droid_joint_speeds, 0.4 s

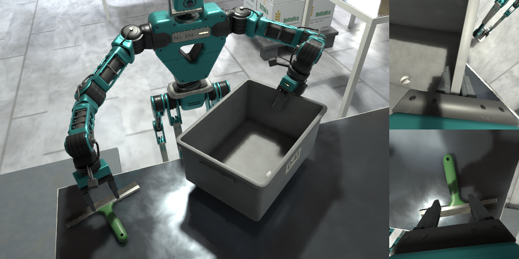R joints 71 42 -47 48 -117 89 -21, 610 -432 871, 20 7 -98, 32 -95 0, 66. L joints 79 45 -61 89 -81 103 -101, 480 201 968, -9 -31 -95, -57 80 -21, 20. Torso joints 128. Camera 1256 -281 1671, -72 17 -67, 27 96 -6

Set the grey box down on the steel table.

[0.00, 0.22, 0.05, 0.41, 0.10, 0.23, 0.17, 0.30, 0.18, -0.53, -0.13, -0.84, -0.32, -0.16, 0.24, 0.98, 0.000]
